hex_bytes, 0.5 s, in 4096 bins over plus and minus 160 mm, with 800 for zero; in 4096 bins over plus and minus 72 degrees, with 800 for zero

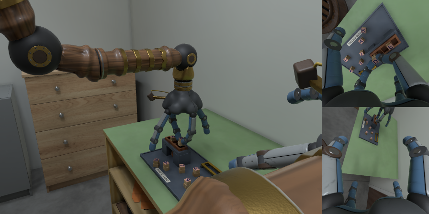R 219 210 324, -5 64 77, 100 3 4, 195, tips 0 -110 179, 109 0 179, 0 109 179, -109 0 179. L 66 401 797, -2 100 1, -52 -2 85, 10, tips 0 15 178, 116 0 177, -1 -15 178, -115 0 177. Camera 508, -1 34 94, 100 1 0

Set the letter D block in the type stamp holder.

8018008018008008000008008008008008008008008008008008008007F98088638028057DDFFF800800800800800800800800800800800800
